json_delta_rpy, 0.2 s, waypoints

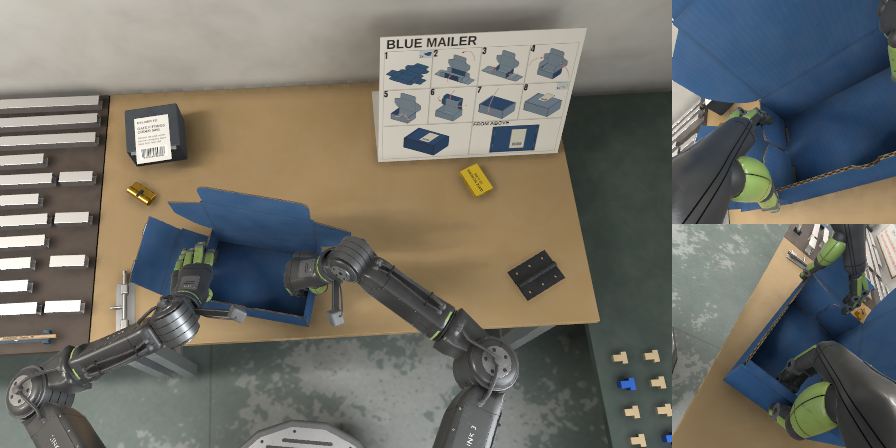R 487 -3 53, 1 -12 -99, 4 99 -12, 3, tips 16 34 124, 24 52 123, 7 52 122, -10 43 56, -22 41 51. L 460 199 69, -1 -1 -100, -99 -12 2, 94, tips -13 -26 121, 21 -130 107, 3 -141 103, -13 -131 104, -31 -125 83. Base. Camera 176 -85 1290, 35 3 -94, 8 -100 0

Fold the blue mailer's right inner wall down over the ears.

{"right": {"position": {"x": -2.7, "y": -2.3, "z": -20.1}, "rotation": {"roll": -0.9, "pitch": 0.5, "yaw": 0.2}, "grip": 0.00, "thumb": {"thumb_x": 4.1, "thumb_y": 36.1, "thumb_z": -17.0}, "index": {"index_x": -4.0, "index_y": -11.9, "index_z": -5.0}, "middle": {"middle_x": -2.0, "middle_y": -10.9, "middle_z": -4.9}, "ring": {"ring_x": -0.1, "ring_y": 0.1, "ring_z": -0.2}, "little": {"little_x": 0.8, "little_y": -0.8, "little_z": 0.6}}, "left": {"position": {"x": -1.8, "y": -0.6, "z": -4.6}, "rotation": {"roll": -0.2, "pitch": 2.0, "yaw": 0.2}, "grip": 0.81, "thumb": {"thumb_x": 0.6, "thumb_y": -3.9, "thumb_z": 0.1}, "index": {"index_x": -0.1, "index_y": 0.0, "index_z": -0.1}, "middle": {"middle_x": -1.4, "middle_y": 9.3, "middle_z": 6.5}, "ring": {"ring_x": 0.2, "ring_y": -0.3, "ring_z": 0.4}, "little": {"little_x": 0.3, "little_y": -0.3, "little_z": 0.0}}}
